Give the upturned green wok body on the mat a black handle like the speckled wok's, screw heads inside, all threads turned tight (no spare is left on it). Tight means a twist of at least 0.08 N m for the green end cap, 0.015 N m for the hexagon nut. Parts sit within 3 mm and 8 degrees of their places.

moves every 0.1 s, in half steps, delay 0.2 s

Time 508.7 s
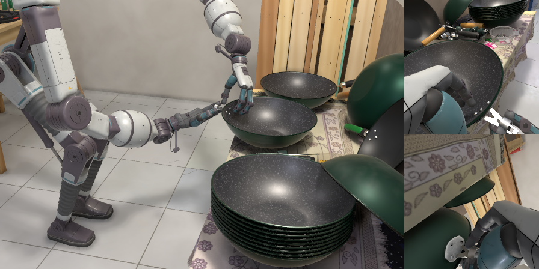C528 R518678646570443458555506583017t521539653i530575654m506578654e393653576 L534675650465593488440487579057t521482653i530411655m506397654e494567767

Lt500491500m500511500
Lt500492500m500511500
Lt500497500m500505500
Lt500497500m500504500
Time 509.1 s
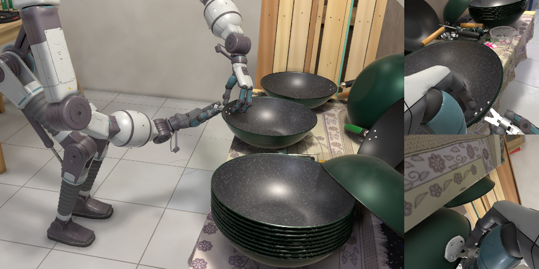C528 R518678646570443458555506583017t521539653i530575654m506578654e393653576 L534675650465593488440487579039t521472653i530415655m506411654e494567767

Lt500499500i500501500m500499500
Lt500494499i500505499m500502500
Lt500499500i499500500m500502500
Lt500496499i500502500m500501500
Lt500502500i500497500m500502500
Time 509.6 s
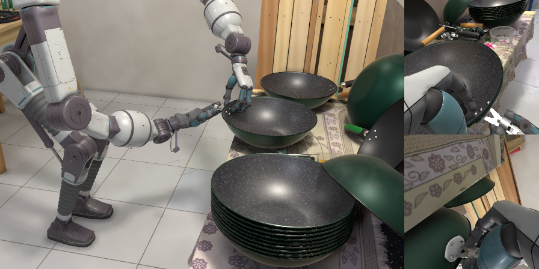C528 R518678646570443458555506583017t521539653i530575654m506578654e393653576 L534675650465593488440487579033t522468653i530416654m506414654e494567767

hold
Li500498500
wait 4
R498502498500498500500
hold
R500500500498498500500
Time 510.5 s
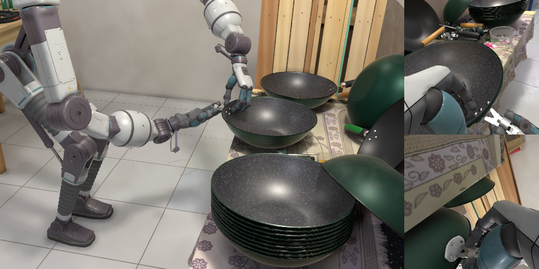C528 R517679646571443458555506584017t521539653i530575654m506578654e393653576 L534675650465593488440487579034t521469653i530415654m506415654e494567767

hold
R500500500500500500500
hold
Lt500499500i500501500m500501500
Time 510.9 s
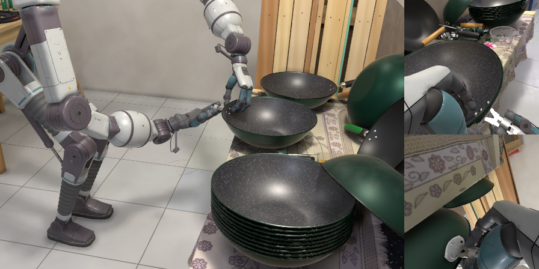C528 R517679646571443459554507584017t521539653i530575654m506578654e393652575 L534675650465593488440487579034t521469653i530415654m506415654e494567767

Lt500496500i500504500m500504500
hold
Lt500496500i500504500m500504500
Lt500497500i500504500m500504500
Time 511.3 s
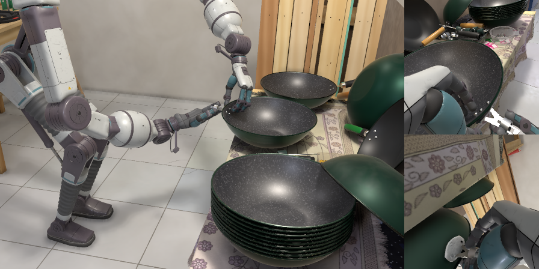C528 R517679646571443459554506584017t521539653i530575654m506578654e393652575 L534675650465593488440487579028t522466653i530418654m506418654e494567767

Lt500497500i500504500m500504500
Lt500497500i500504500m500504500
Lt500497500i500504500m500504500
Lt500497500i500504500m500504500
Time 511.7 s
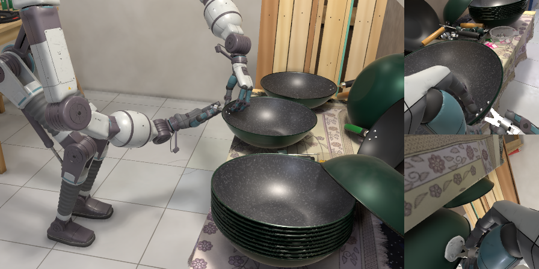C528 R517679646571443459554506584017t521539653i530575654m506578654e393652575 L534675650465593488440487579020t522463653i530423654m506423654e494567767

Lt500497500i500504500m500504500
Lt500497500i500499500m500504500
Lt499497500m500504500
L498502500t499496500m500504500
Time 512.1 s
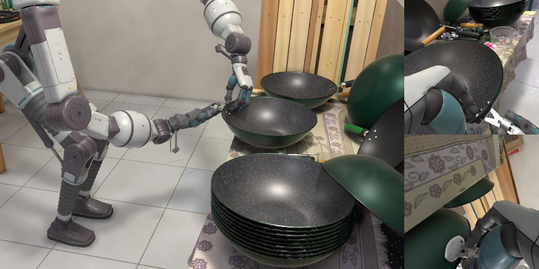C528 R517679646571443459554506584017t521539653i530575654m506578654e393652575 L534675650465593488440487579013t522460653i530425655m506427654e494567767

Lm500499500
Lt500501500m500501500
Lt501497499i500503499m500502499
Lt501494498i500505499m500503499
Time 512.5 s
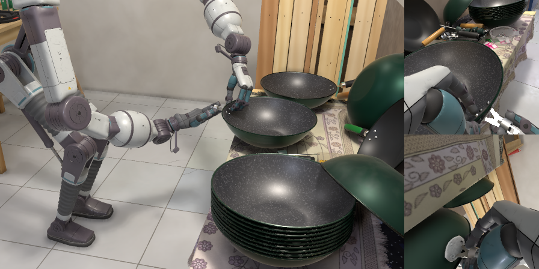C528 R517679646571443459554506584017t521539653i530575654m506578654e393652575 L534675650465593488440487579012t521457653i530423655m506427655e494567767

Lt501495499i500504499
hold
Lt500495499i500503499m500503499
hold
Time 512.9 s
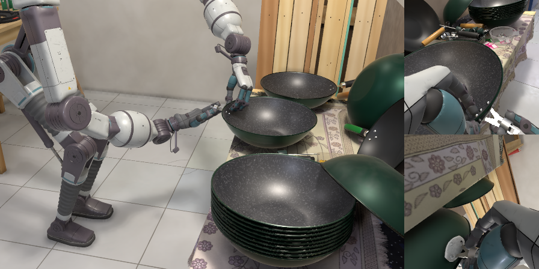C528 R517679646571443459554506584017t521539653i530575654m506578654e393652575 L534675650465593488440488579009t522456653i530425654m506428655e494567767

hold
Lt501492498i500504499m501505498
Lt501491497i500505499
Lt501490497i500506499m500506498
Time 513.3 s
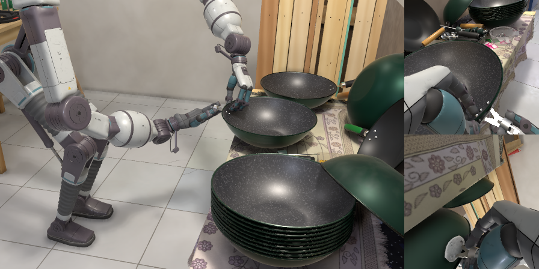C528 R517679646571443459554507584017t521539653i530575654m506578654e393652575 L534675650465593488440488579008t522456653i530426654m506428655e494567768

Lt501489497i500506498
Li500507498m500507498
Lt501488496m501507497
Lt501487496
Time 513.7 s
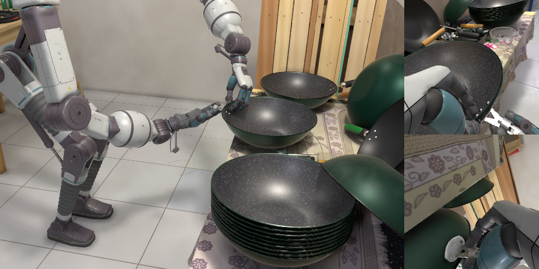C528 R517679646571443459554507584017t521539653i530575654m506578654e393652575 L534675650465593487440488579007t522455653i530427654m506428655e493567768

Lt501486495i499507497
R502500500502502500500
Lt502485495i499509497m500507497
R502498502
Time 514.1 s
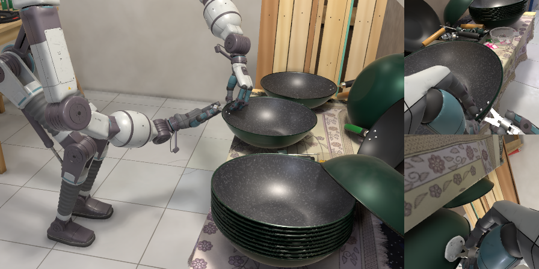C528 R517679646571443458554506584017t521539653i530575654m506578654e393653576 L534675650465593487440488579006t521454652i530427653m506429654e493567768

R502498502500502500500
L500500500502502502500
R502500500500502500500
R504500497500502500500
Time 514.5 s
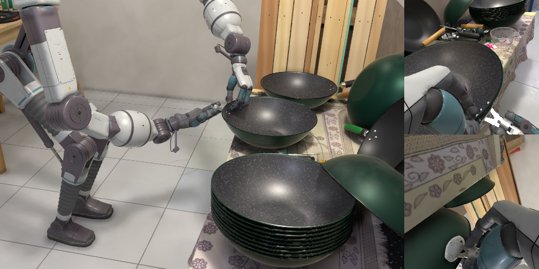C528 R517679646570443457555506583017t521539653i530575654m506578654e393653577 L534675650465593487440488579006t521454652i529427654m506429654e493567768

R502498498
hold
hold
R502498500502500498500
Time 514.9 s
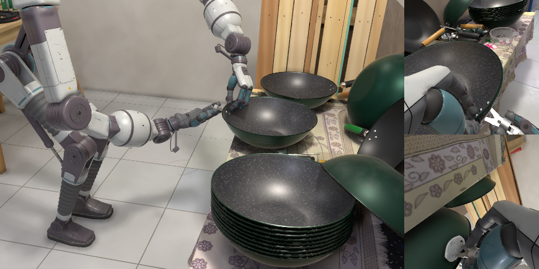C528 R517679646570443457556506583017t521539653i530575654m506578654e393653577 L534675650465593487440488579006t521454652i529427654m506429654e493567768

hold
R502498500502500500500
hold
R502498500
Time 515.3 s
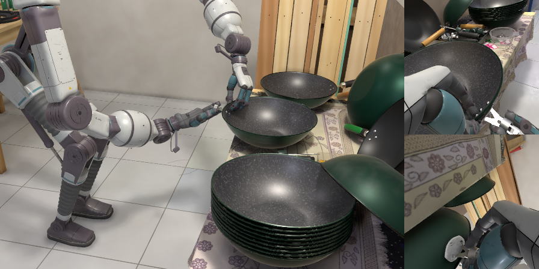C528 R518679646570443457556505583017t521539653i530575654m506578654e393653577 L534675650465593487440488579006t521454652i529427654m506429654e493567768

hold
hold
R502500500498502500500
hold
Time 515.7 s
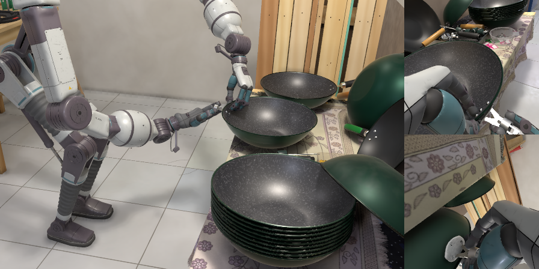C528 R518679646570443456556505583017t521539653i530575654m506578654e393653577 L534675650465593488440488579006t521454652i529427654m506429654e493567768

hold
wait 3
R502498498
hold
R502498498502500498500
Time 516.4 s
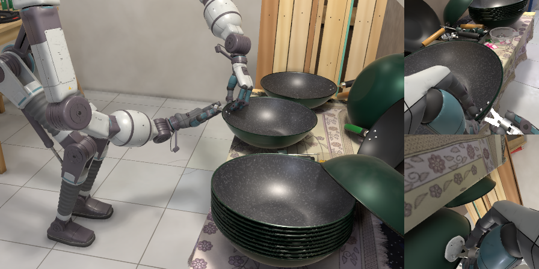C528 R518679646570443456556506583017t521539653i530575654m506578654e393653577 L534675650465593488440488579006t521454652i529427654m506429654e493567768

hold
Rt502515495m501490496
hold
R502496498502500500500
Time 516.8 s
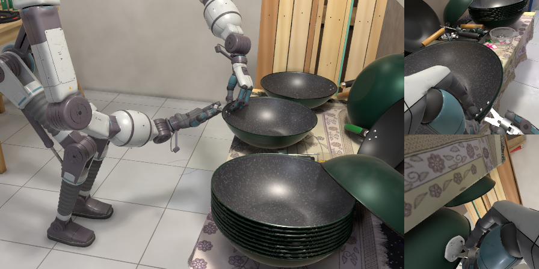C528 R518679646570443456556505583017t521539653i530575654m506578654e393653577 L534675650465593487440488579006t521454652i529427654m506429654e493567768

hold
R502498498500500500500
hold
hold
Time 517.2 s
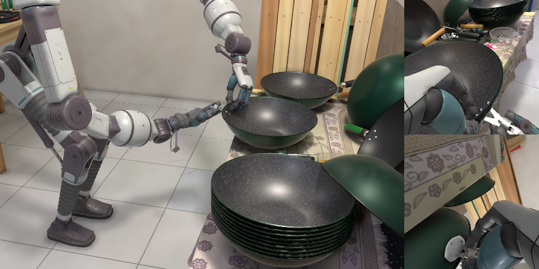C528 R517679646570444456556504583017t522539653i530575654m506577654e393653577 L534675650465593487440488579006t521454652i529427654m506429654e493567768

hold
hold
hold
R502498498
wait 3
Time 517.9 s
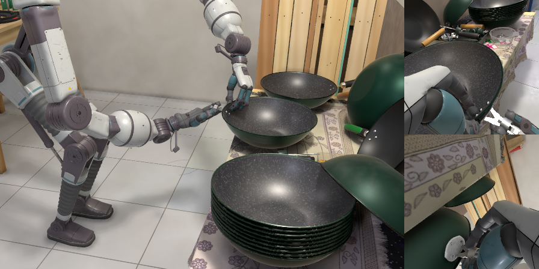C528 R517679646570443456555505583017t522539653i530575654m506577654e393653577 L534675650465593487440488579006t521454652i529427654m506429654e493567768

R502498498
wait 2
R501498496
Rt500515495m500491496
L498502500
hold
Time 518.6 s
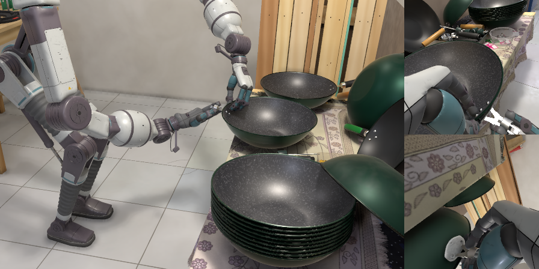C528 R517678646570443457555505583017t522539653i530575654m506577654e393653577 L534675650465593487440488579006t521454652i529427654m506429654e493567768

hold
R502498498500498500500
R501498496498496500500
R501500494498496500500
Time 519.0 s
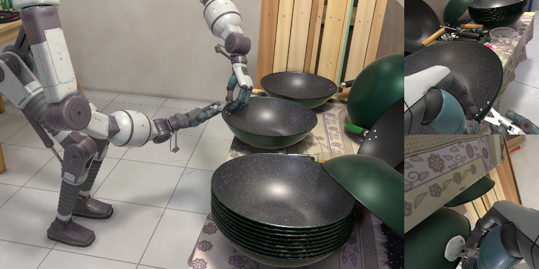C528 R517679646570444457555505583017t522539652i530575654m506577654e393653576 L534675650465593487440488579006t521454652i529427654m506429654e493568768

R501500494498496500500
R501498494498496500500
R501498494498496500500t499515496
R503498495498496500500
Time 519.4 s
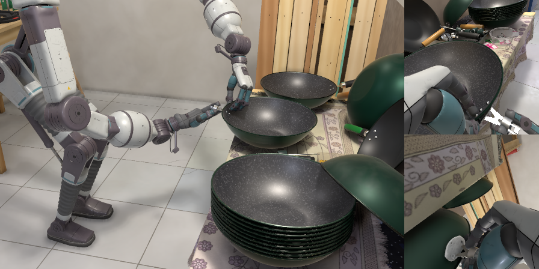C528 R517679645572444460552507585017t522539652i530575654m506577654e393652573 L534675650465593487440488579006t521454652i529427654m506429654e493568768

R503500495498496500500
R501500496498496500500
hold
hold
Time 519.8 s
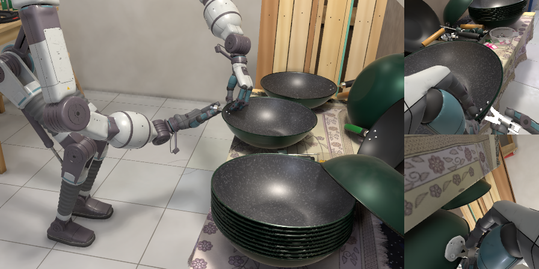C528 R517678645574443464549508587017t522539653i530575654m506577654e394651570 L534675650465593487440488579006t521454652i529427654m506429654e493568768

R504498499
hold
hold
R502500500
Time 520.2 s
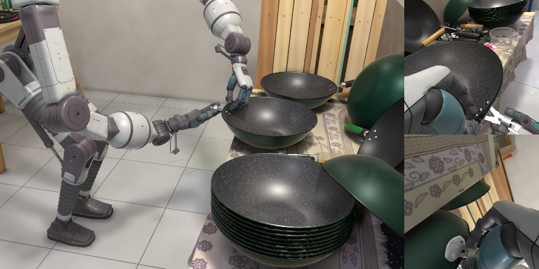C528 R517678645574443464548508587017t522539653i530575654m506577654e394651570 L534675650465593487440488579006t521454652i529427654m506429654e493568768

hold
hold
hold
R502498500
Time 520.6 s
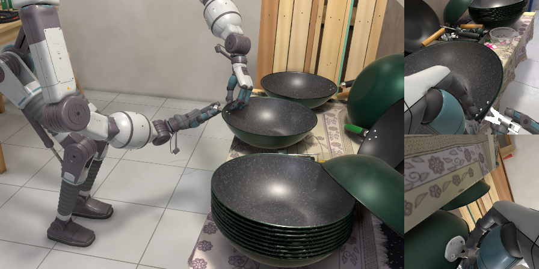C528 R518678645574443464549508587017t522539653i530575654m506577654e394651570 L534675650465593487440488579006t521454652i529427654m506429654e493567768

hold
hold
hold
hold
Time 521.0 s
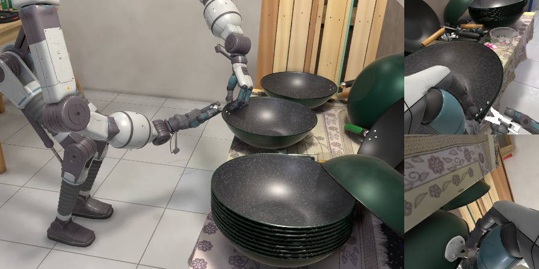C528 R518678645574443464549508587017t522539653i530575654m506577654e394651570 L534675650465593487440488579006t521454652i529427654m506429654e493567768

R502498500
hold
hold
R504500499
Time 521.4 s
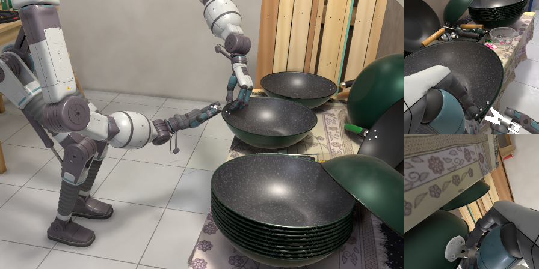C528 R518678645574443464549508587017t522539653i530575654m506577654e394651570 L534675650465593487440488579006t521454652i529427654m506429654e493567768

R504502499
R504502499500502500500
hold
hold
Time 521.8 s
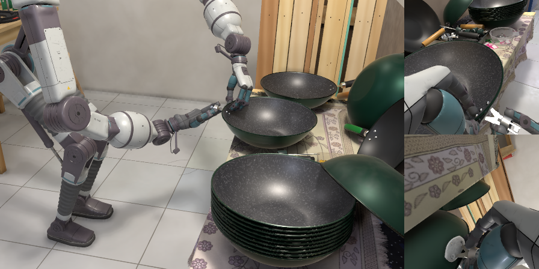C528 R518678646574443464549508587017t521539653i530575654m506577654e394651571 L534675650465593487440488579006t521454652i529427654m506429654e493567768

R502500500502502498500
hold
R502498500
hold
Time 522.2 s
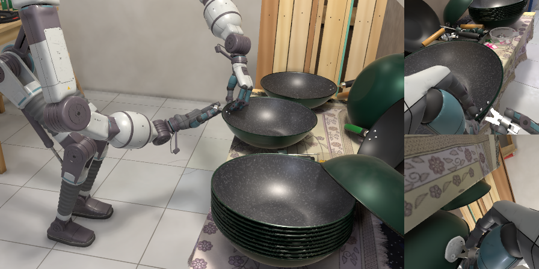C528 R518679646573443463550508586017t521539653i530575654m506577654e394651572 L534675650465593487440488579006t521454652i529427654m506429654e493567768

R502498500
R502496502500502500500
hold
hold
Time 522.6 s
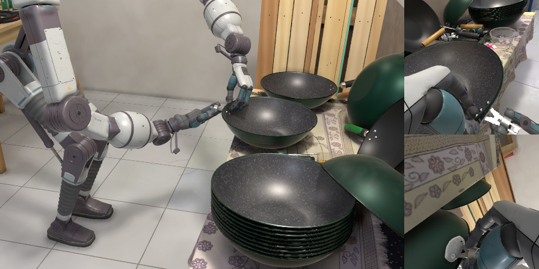C528 R518678646573443462550508586017t521539653i530575654m506577654e394651572 L534675650465593487440488579006t521454652i529427654m506429654e493567768

hold
R502498500502502500500
hold
hold
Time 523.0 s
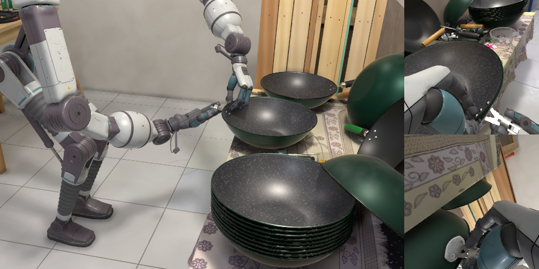C528 R518678646573444462551507586017t521539653i530575654m506577654e394652572 L534675650465593487440488579006t521454652i529427654m506429654e493567768

R502500502
R504500501500502498500
hold
Lt503486495i501509497
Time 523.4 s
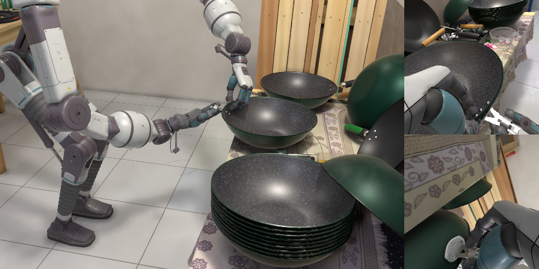C528 R518679646573444461551507586017t521539653i530575654m506577654e394652573 L534675650465593487440488579006t521454652i529427654m506429654e493567768

R502500500
R502500500502502500500
hold
hold
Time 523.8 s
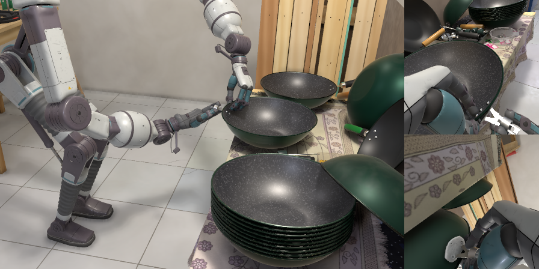C528 R518679646572443460552506585017t521539653i530575654m506577654e394652574 L534675650465593487440488579006t521454652i530428654m506429654e493567768

R502498500
hold
R502498500500502500500
hold
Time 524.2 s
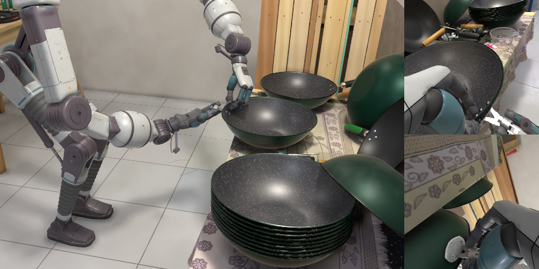C528 R518679646572443460552506585017t521539653i530575654m506577654e394652574 L534675650465593487440488579006t521454652i531428654m506429654e493568768

R502496502
hold
R502498500500502498500
Lt504486496i499508498
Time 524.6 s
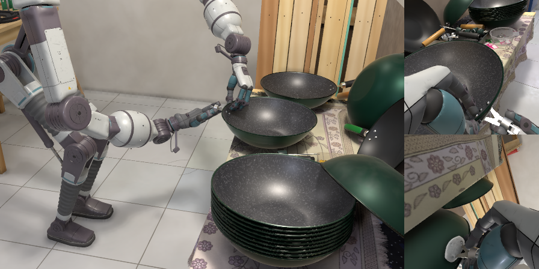C528 R518678646572444459553506585017t521539653i530575654m506577654e394652575 L534675650465593487440488579006t521454652i531428654m506430654e493568768

hold
R502500500
R504500499502502500500
hold
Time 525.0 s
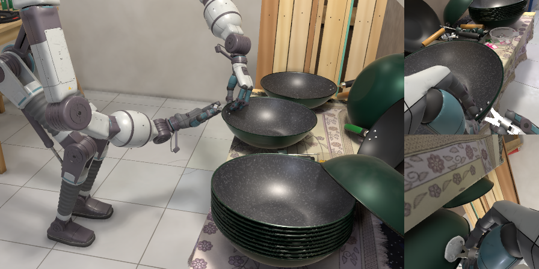C528 R518678646571443459554506584017t521539653i530575654m506577654e394652575 L534675650465593487440488579006t522454652i530427654m506429654e493568768

hold
R502498500
R500498500
R498500498
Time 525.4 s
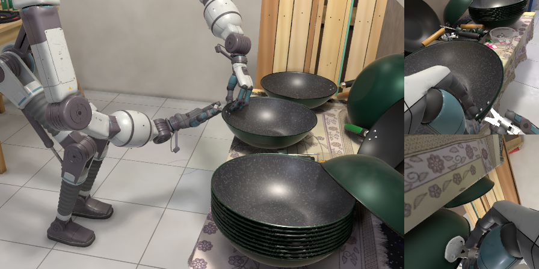C528 R518679646571443458554505584017t521538653i530575654m506577654e394653576 L534675650465593487440488579006t522454652i530427654m506429654e493568768

hold
hold
hold
Lt502493498i500504498m500503499
